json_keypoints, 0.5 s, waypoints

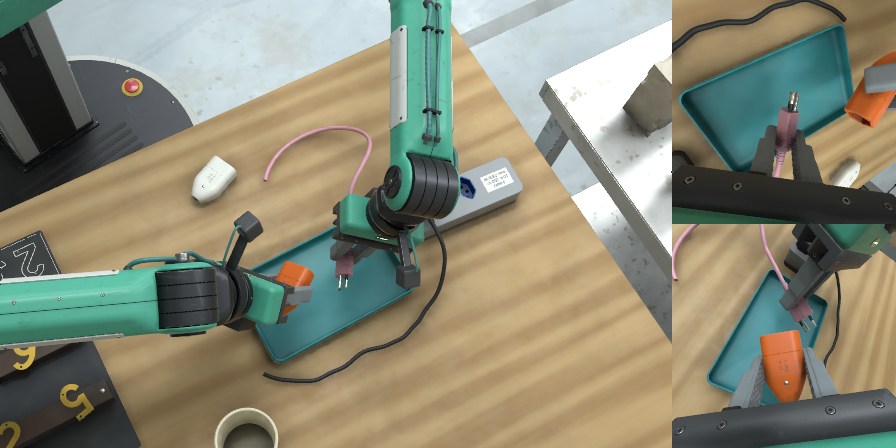R 678 44 110, 12 62 -78, 85 34 40, 42. L 682 145 79, -18 -34 -92, -64 -68 37, 18. Camera 953 -187 1249, -25 28 -93, 64 76 6
{"right": {"points": [664.3, -30.6, 203.0, 651.8, 32.9, 97.4, 704.6, 54.3, 122.3]}, "left": {"points": [703.6, 185.3, 189.4, 670.0, 132.1, 85.5, 694.0, 157.7, 71.5]}}

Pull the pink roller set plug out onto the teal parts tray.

{"right": {"points": [682.5, -28.9, 188.5, 653.0, 25.2, 82.2, 703.7, 37.7, 87.5]}, "left": {"points": [686.7, 155.6, 152.7, 691.0, 131.0, 34.9, 702.2, 147.5, 33.5]}}
